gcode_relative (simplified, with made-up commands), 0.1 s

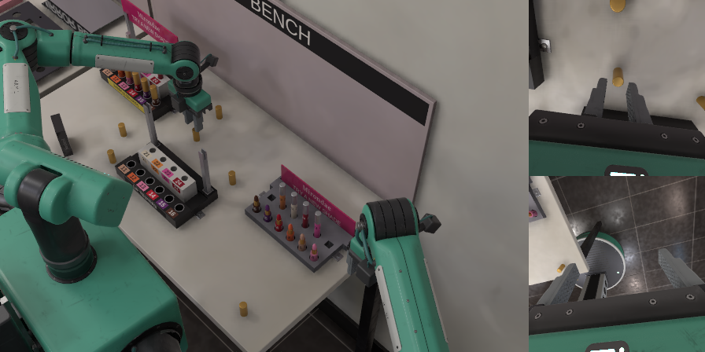R 460 -294 282, 0 0 -100, 0 -100 0, 110. L 548 420 63, 0 0 -100, 7 -100 0, 28. Camera -82 -697 1434, 38 50 -78, 78 -63 -3

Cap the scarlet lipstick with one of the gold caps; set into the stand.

T2 G91 G1 X0.1 Y-0.6 Z-9.5
